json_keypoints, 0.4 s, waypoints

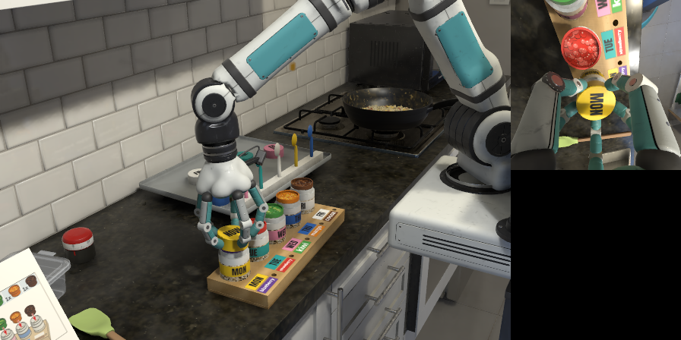R 400 375 115, -10 0 -99, -45 89 4, 53, tips 0 -34 146, 33 -11 146, 20 28 146, -20 28 146, -33 -11 146. Base. Camera -153 1090 616, 53 -76 -38, -83 -56 -4
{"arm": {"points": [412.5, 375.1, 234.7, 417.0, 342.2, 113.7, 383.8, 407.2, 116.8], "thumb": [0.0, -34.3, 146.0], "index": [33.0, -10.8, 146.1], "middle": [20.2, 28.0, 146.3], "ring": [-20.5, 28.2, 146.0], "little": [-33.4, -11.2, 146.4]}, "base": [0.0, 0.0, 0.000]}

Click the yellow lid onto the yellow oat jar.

{"arm": {"points": [417.6, 380.5, 225.0, 414.4, 349.2, 105.5, 388.0, 401.2, 106.9], "thumb": [0.0, -22.3, 141.4], "index": [16.0, -6.3, 139.1], "middle": [10.2, 13.0, 139.3], "ring": [-10.0, 13.2, 139.3], "little": [-15.4, -3.8, 138.4]}}
